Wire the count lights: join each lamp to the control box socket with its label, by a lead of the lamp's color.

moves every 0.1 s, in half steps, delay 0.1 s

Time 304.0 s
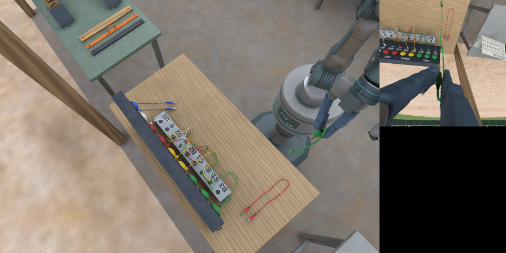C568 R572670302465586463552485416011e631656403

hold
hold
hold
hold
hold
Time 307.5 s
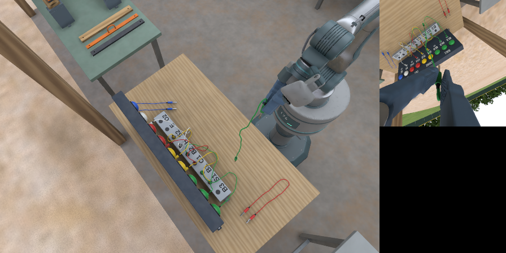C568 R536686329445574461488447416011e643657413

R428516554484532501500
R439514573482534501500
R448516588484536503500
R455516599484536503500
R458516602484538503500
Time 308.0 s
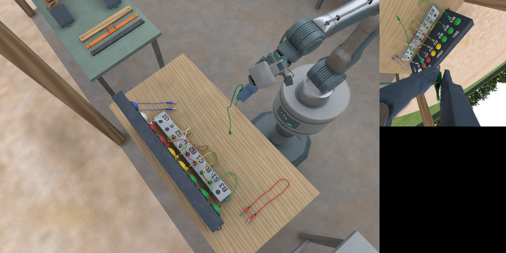C568 R519691348435569468466436432011e646657410

R453516599484538503500
R448518592484536503500
R441518583484534503500
R437518573486532502500
R439518559487528504500
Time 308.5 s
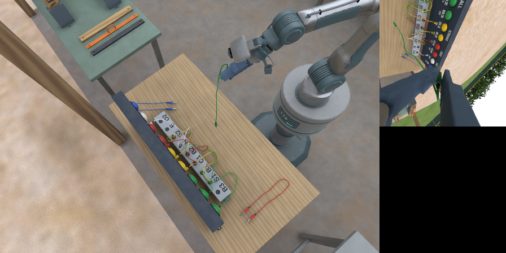C568 R505696370426564479449426456011e645657406

R445516548485524505500
R464516530485520505500
R483516517485516505500
R495520509485514505500
R496526511483514505500
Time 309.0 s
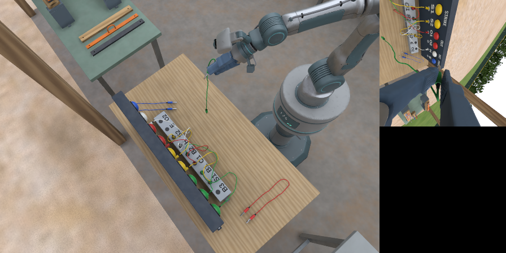C568 R496701378421559484446420476011e641656405

R494536515481516505500
R497546517476518504500
R513556504474516502500
R528564485474514500500
R539570467474510500500
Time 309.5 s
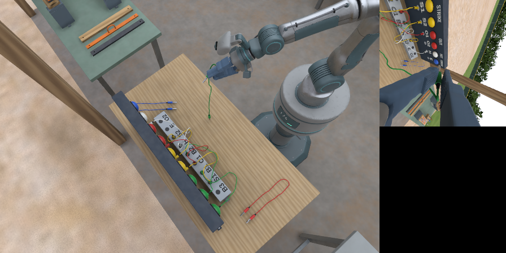C568 R497714379417553484446416501011e642657405

R541572455473506498500
R539572451475504498500
R536572449475504496500
R534574446475504494500
R529574444475502494500
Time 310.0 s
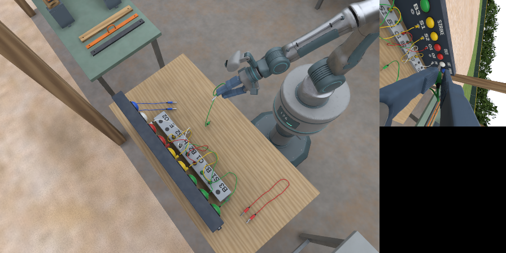C568 R506734367417550477445420523011e640656406

R523574443477502494500
R521572444479502493500
R515572445479504493500
R511572443479504493500
R505574442481504493500
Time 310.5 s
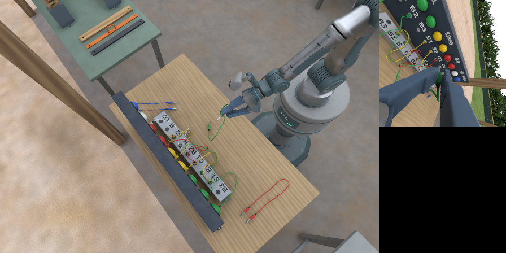C568 R510751355418549471443428539011e630656402

R499572443481506493500
R495574444481506493500
R491574443481506495500
R484572440481506497500
R478572439480506499500
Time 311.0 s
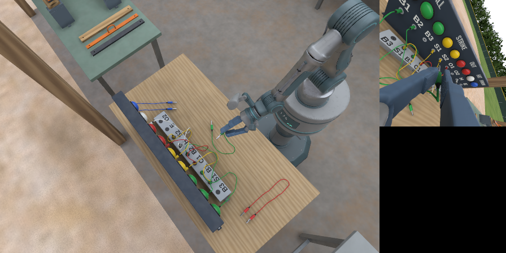C568 R508773338419548467442440555011e603661386

R473572437480508499500
R472572438480508501500
R467570435478508504500
R461570434477508506500
R456568432479506508500
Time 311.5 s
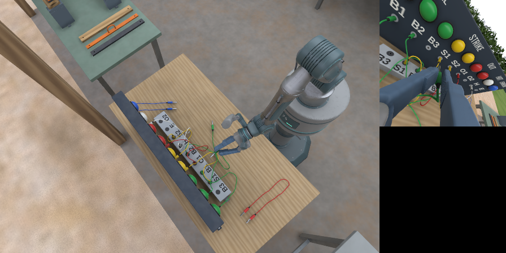C568 R499792321416540465447451570011e581678365

R457564438483504507500
R470556450487504506500
R480546465490502504500
R485534472494500503500
R481526471496498503500
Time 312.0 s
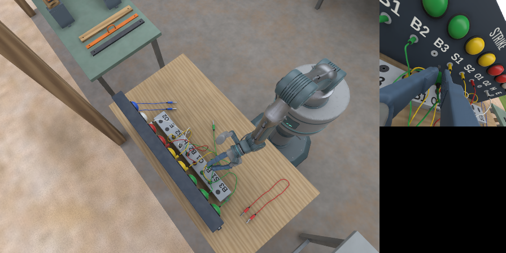C568 R491806309413533463452457576011e571693352

R469520459497498505500
R459514450495498507500
R467506461495498505500
R483500481
R493496495
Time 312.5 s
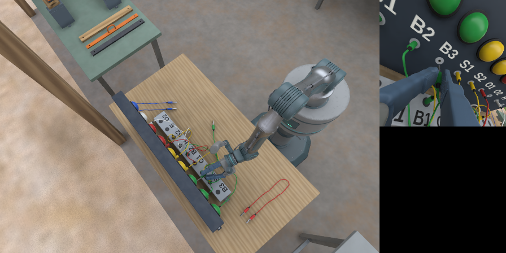C568 R483810299412528461452458577011e566703346

hold
R498496500
hold
hold
hold
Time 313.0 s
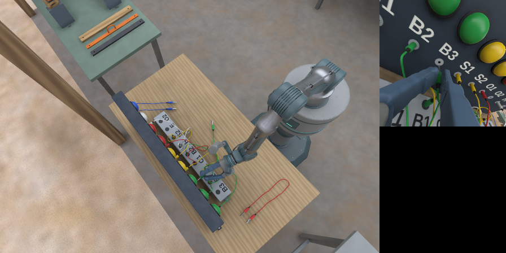C568 R482810298412528461452458577011e565703347

hold
hold
R502498500
hold
hold
R502496502
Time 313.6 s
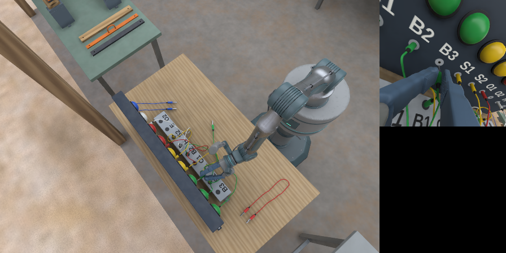C568 R482810298412528461452458577011e565704346

hold
hold
R497498496502502500500
R492498491502506498500
R490496489
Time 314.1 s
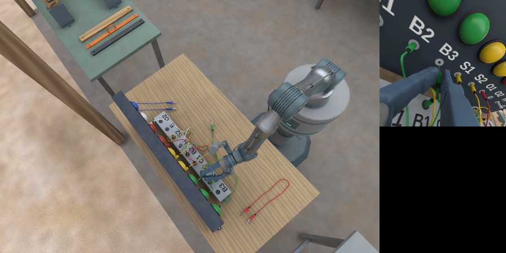C568 R482810298412529461452458577011e566704346

R490496491
R491496495
R493498495
R493498493
R493498493
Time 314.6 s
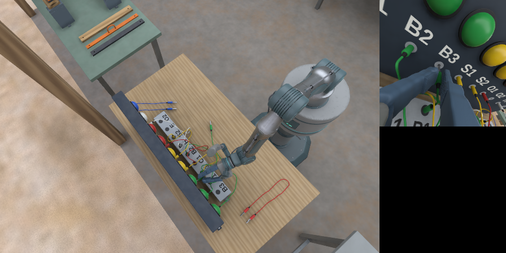C568 R479810295412530463454458578011e566705345

R495498497
hold
hold
R495496497
R490496491
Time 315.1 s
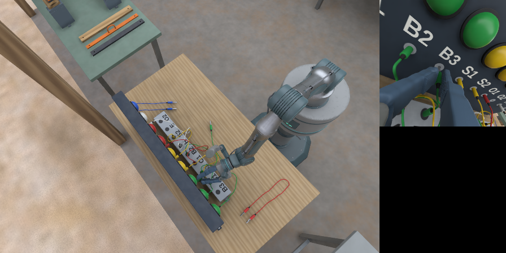C568 R478810294412530463454458578011e565705345

R486496488498500502500
R486496488
R484496486
R482494487
R481494485
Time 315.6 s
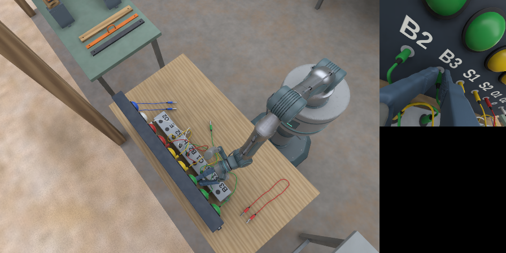C568 R475810292412530463453458578011e564707344

R484496488
R488494490
R488494490
R488494490
R486494490
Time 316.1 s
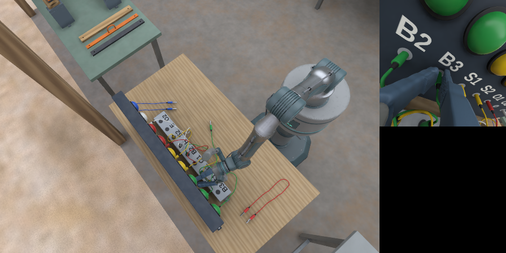C568 R473810291412530463454458578011e564708344

hold
R486494488
R486494488497500505500
hold
hold
R493494493498500502500
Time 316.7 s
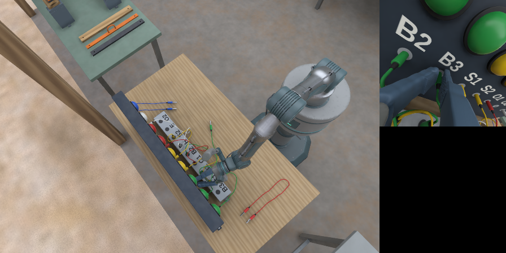C568 R473810291412530464454458578011e564708344

R498496498500500500500
R502496502
R505496503
hold
R505496503
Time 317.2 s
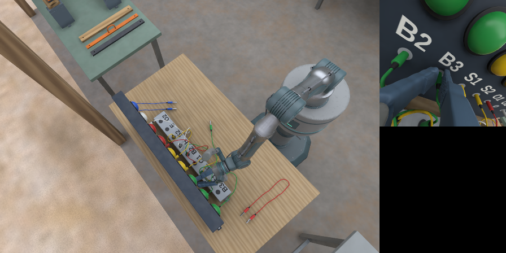C568 R473810291412530463453458578011e564707344

hold
hold
R505496503498500500512
hold
hold
hold
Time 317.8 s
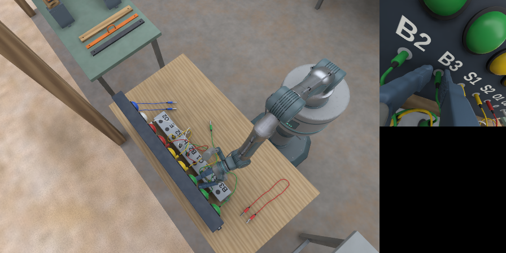C568 R474810291412529463453458578023e564707345

R507496503
R516490510
R533480517500502500500
R551468524500504500500
R562464530498512500500
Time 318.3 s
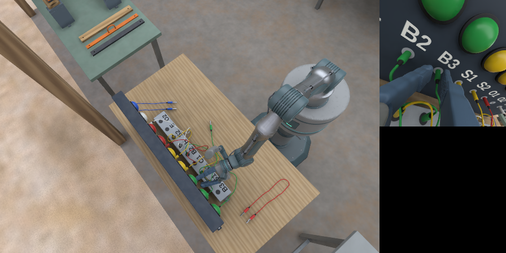C568 R480807294412530464454458578023e568702345

R563462538494526503500
R556468544490536504500
R545478549490540504500
R533488555490540502500
R524494559490540502500
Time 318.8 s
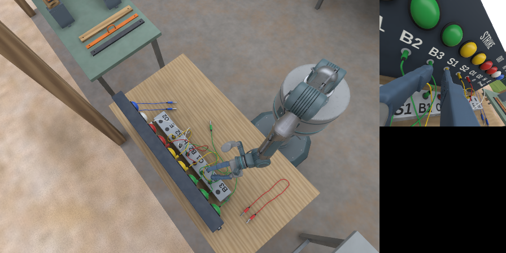C568 R493801305404526488479463591023e578696341

R516498562490540504500
R512502563490542504500
R511506565490542504500
R509508565490540504500
R507508566490540504500
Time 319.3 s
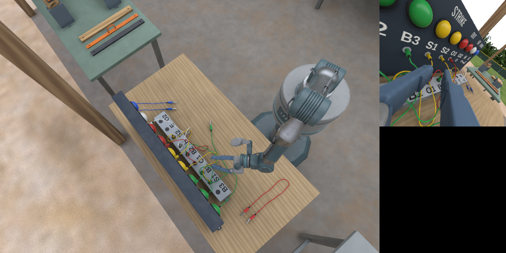C568 R496802321405524519512471595023e580699337

R503508564488540502500
R502512562490540502500
R502512562490540504500
R502512562490540504500
R502512562490538502500
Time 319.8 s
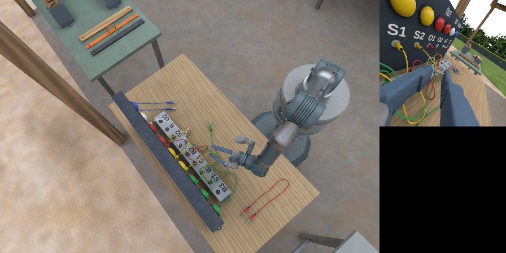C568 R496805336416524549545480587023e576703336

R502514562490538502500
R502514561490538504500
R502516561490540504500
R502516559490540502500
R502516561490538502500
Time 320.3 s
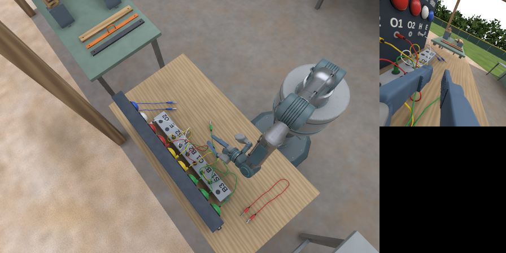C568 R497809352437528573573489567023e569708338

R504516558490538504500
R504518558490538504500
R503520556490538502500
R503522554490538502500
R504524552490540504500
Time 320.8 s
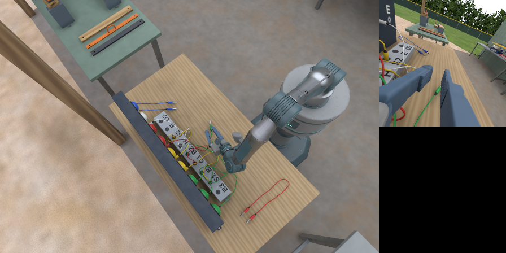C568 R497815366464534587592495540023e560714344

R504530552490538504500
R506534548488538504500
R506544539490536502500
R505556528492530501500
R505562517494520501500
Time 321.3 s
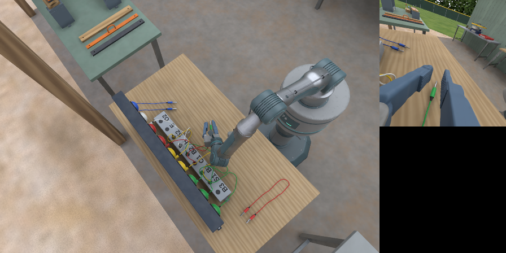C568 R498824376491540591599499510023e553721349

R503556508496510503500
R502540502
R502524500500500500500
R502512500
hold
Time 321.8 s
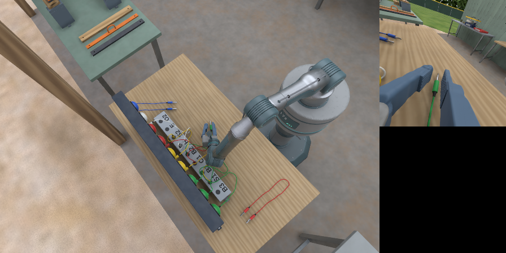C568 R498836378497542591600500503023e548732350

R502500502
R502498500
hold
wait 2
R504506501500498500500
R506514501500494500500
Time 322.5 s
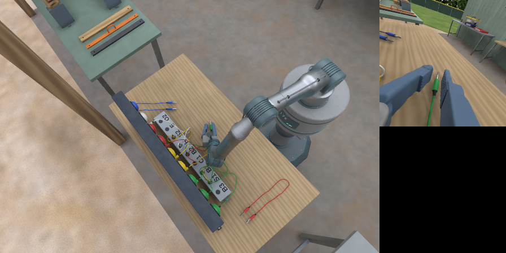C568 R498837378497542591600500504023e548733349

R506522501
R504526499
R500526500
R500520500
R502512502
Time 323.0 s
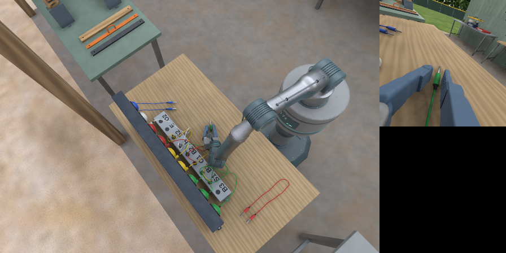C568 R498843378495542591600500506023e547738348

R502508502
hold
R502504502498500500500
hold
hold
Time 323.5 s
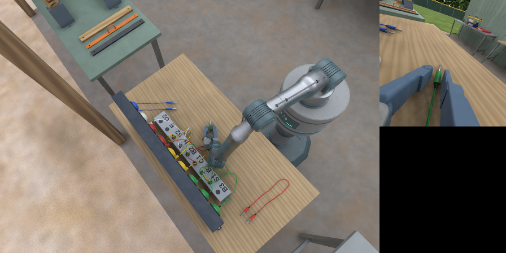C568 R498844378495542591600500506023e547738348

R502504502500500500477
hold
R502504502498500500500
hold
hold
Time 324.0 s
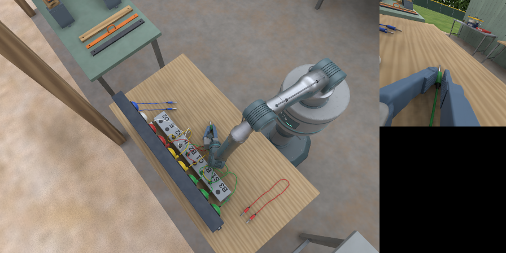C568 R498844378494542591600500506012e547739348

hold
hold
hold
R502478502498498500500
R500454500500494500500
R500436498504482499500
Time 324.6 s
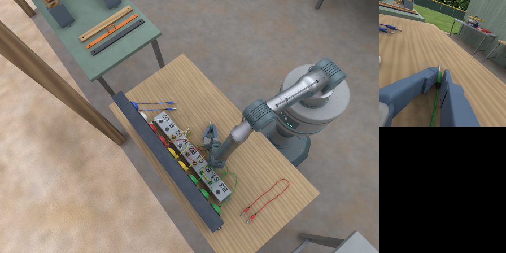C568 R498842378493542590600500507011e548734348

R499440496510470496500
R498450490513462496500
R496462487513462494500
R496472487513464494500
R498476486513464492500
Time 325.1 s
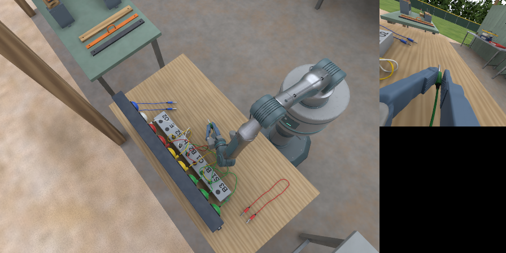C568 R497829375469535588594494535011e554723345

R497478484513462492500
R497480482513462490500
R499482482511464490500
R499484482511464490500
R499484480511462490500
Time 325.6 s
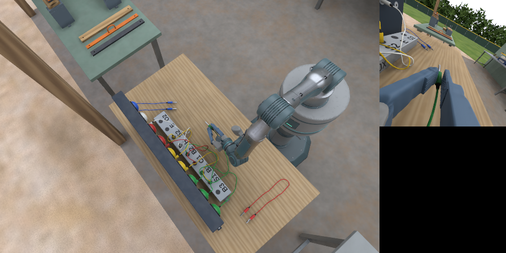C568 R496825371444530577576482562011e559716343

R498484478511462490500
R498484476508462489500
R500486476508464489500
R500488476508464489500
R500488474508462489500
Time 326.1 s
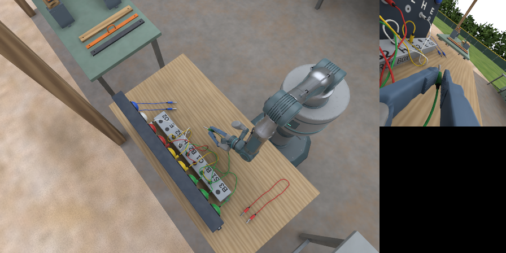C568 R496822365424531558550469581011e563709344

R499488472506462489500
R501488471506462489500
R501488469506462487500
R501488469504462487500
R503488467504462489500
